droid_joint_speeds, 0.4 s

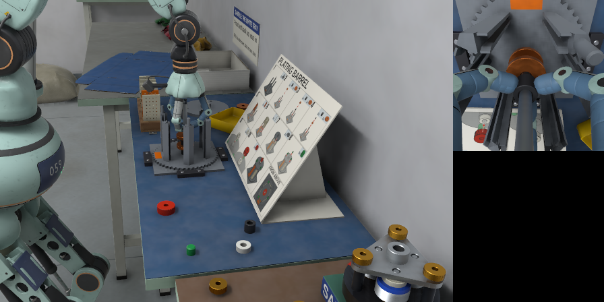R joints -8 17 121 -2 33 -68, 383 60 83, 0 0 -100, 21 98 0, 17, tips 0 -20 132, 13 7 133, -13 7 132. Torso joints 260. Base. Camera 585 -1061 556, -8 90 -43, 99 10 3

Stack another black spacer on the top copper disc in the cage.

[0.00, -0.12, -0.02, 0.01, 0.14, -0.01, 0.64, 0.000, -0.040, 0.007, 0.044, 0.026, 0.006, -0.040, 0.024, 0.007, 0.000, 0.000, 0.000, 0.000]
